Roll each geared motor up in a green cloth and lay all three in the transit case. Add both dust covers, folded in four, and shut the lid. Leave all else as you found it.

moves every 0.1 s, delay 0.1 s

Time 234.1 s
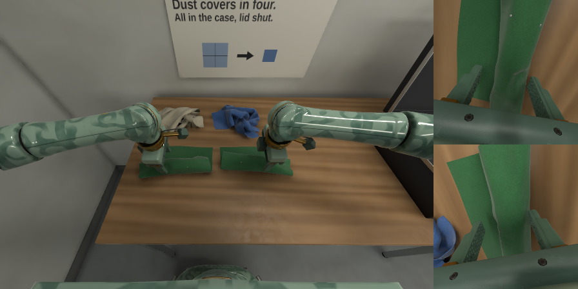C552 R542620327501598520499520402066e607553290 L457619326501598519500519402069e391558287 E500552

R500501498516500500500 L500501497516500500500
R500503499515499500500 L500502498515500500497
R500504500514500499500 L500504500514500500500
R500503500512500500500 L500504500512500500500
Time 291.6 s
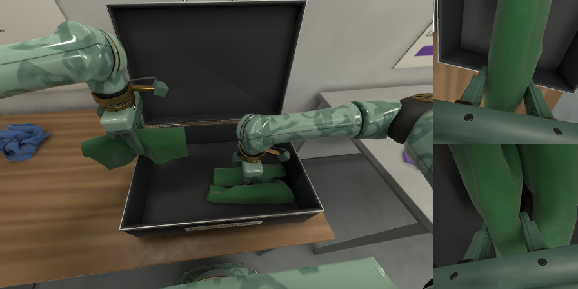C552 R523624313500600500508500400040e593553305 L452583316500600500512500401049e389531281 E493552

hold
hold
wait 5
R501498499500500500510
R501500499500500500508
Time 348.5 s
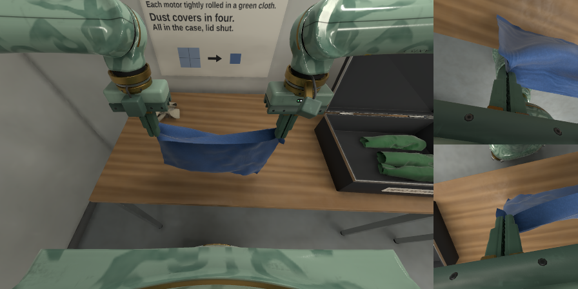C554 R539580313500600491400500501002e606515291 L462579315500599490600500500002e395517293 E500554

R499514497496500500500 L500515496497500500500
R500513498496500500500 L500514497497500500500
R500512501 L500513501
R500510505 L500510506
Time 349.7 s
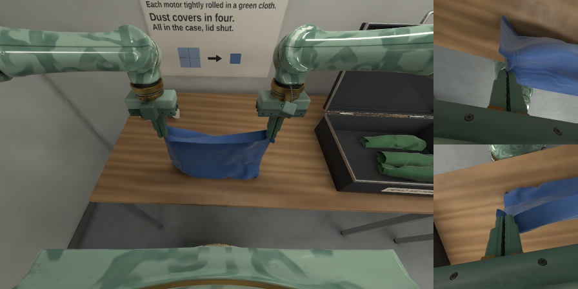C554 R539594324500599484400500501002e601525297 L461593326500599485600500500002e400527298 E500554

R500509526 L500509526
R500510525 L500510525
R501511524 L499512524
R501513523 L499513523
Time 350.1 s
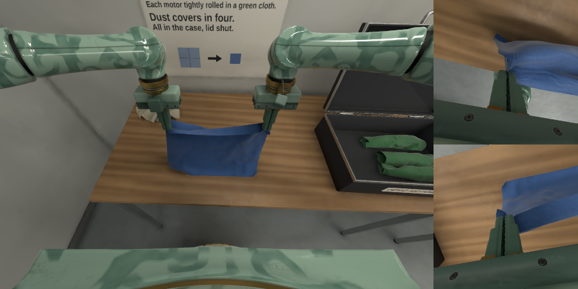C554 R539599335500599484400500501002e596529301 L462598337500599485600500500002e405531302 E500554

R500514523 L500514523
R500514523 L500514522
R500514520 L500514520
R500514518 L500514518
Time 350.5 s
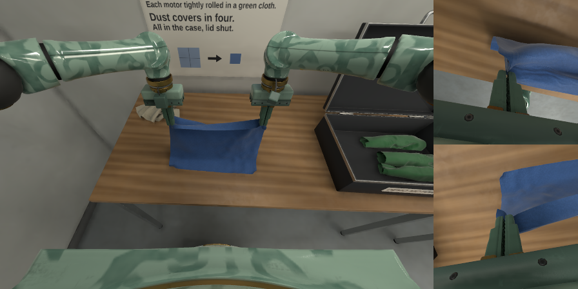C554 R540605345500599484400500501002e590534304 L462604347500599485600500500002e411536305 E500554

R500514517 L500514517
R500513516 L500513516
R500508510 L500508510
hold
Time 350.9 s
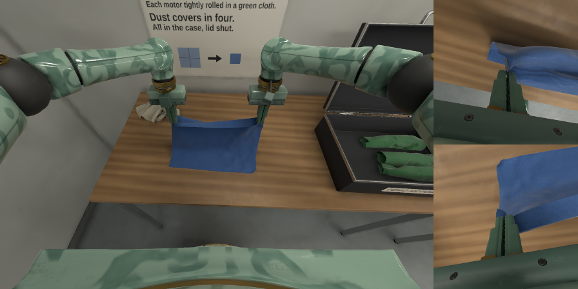C554 R539611353500599484400500501002e583539306 L462610355500599485600499500002e418541307 E500554

L500499499
hold
hold
hold
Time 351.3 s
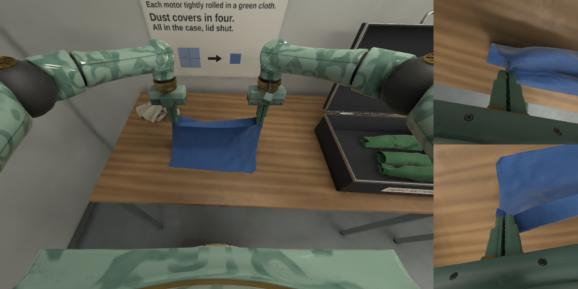C554 R540612354500599485400500501002e583540306 L462611356501599485600499500002e419542307 E500554

hold
R498506502 L498506503500501501500
R496513504500501500500 L496513507
R495517505 L496517510500501501500
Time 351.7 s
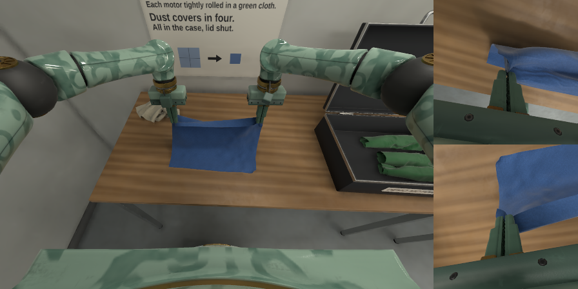C554 R539613354500599485400500501002e582541307 L461612356500599485600500499002e419542308 E500554

R495517505501501500500 L496517510501502500500
R495516503503502500500 L496516507502502500500
R495516500504502500500 L495516504503501500500
R495516499504501500500 L495516503504501500500
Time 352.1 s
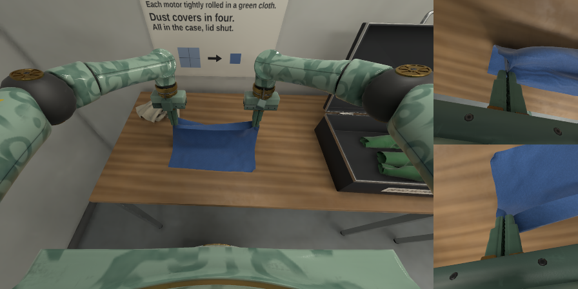C554 R537620356500599486400500503002e578546307 L460619360499599485600500497002e424548308 E500554

R495517498503501500500 L495517502504501500500
R495518494503501500500 L495518498504502500500
R496518490504501500500 L496519493504502500500
R497518487504501500500 L496518490503501500500
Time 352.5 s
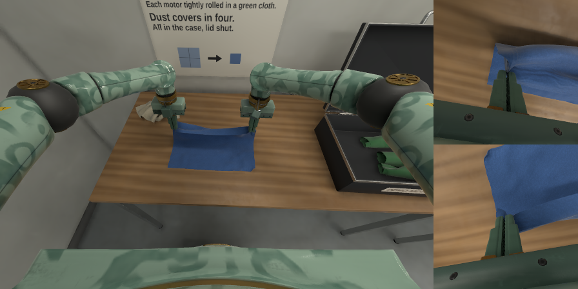C554 R535628355499600490400500505002e578549306 L457627361499600491600501495002e422551307 E500554

R497518487504501500500 L496518490503501500500
R497518485503501500500 L497518488503501499500
R497518483503501500500 L498517485504501499500
R498517482503501500500 L497516484504501500500
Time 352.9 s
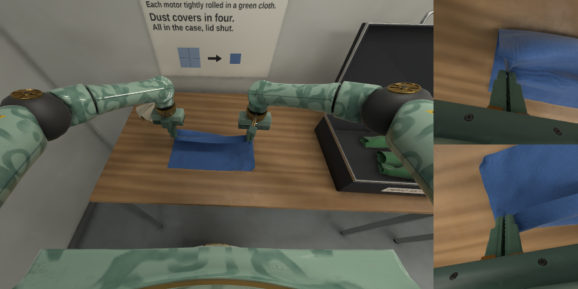C554 R533636349500600496400500506002e582552305 L456635357499600496600500494002e416555304 E500554

R498516482503501500500 L498516483503501500500
R499514482 L499514483
R500512483 L499512483
R500512483 L500511482
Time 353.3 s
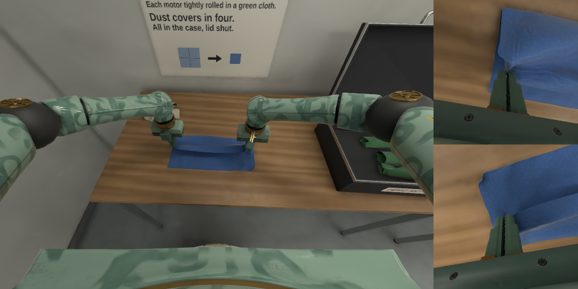C554 R533643342500600500400500507002e585555303 L455642350499600500600501493002e410557302 E500554

R500511483 L500510483e494501497
R500506489 L500507489
R500501496 L500502496
hold
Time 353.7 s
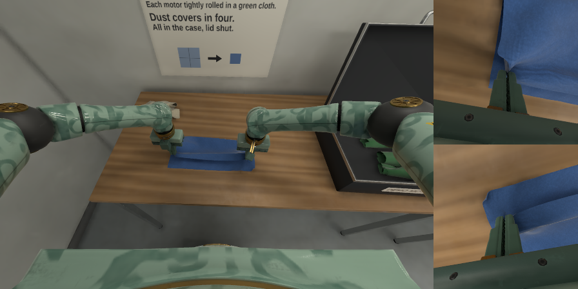C554 R532647336500600500400500507002e587557302 L455646344499600500600501493002e408558300 E500554

hold
hold
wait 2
R500502497494499500500 L500501493493499500500
R500504494487499500500 L499503487487499501500
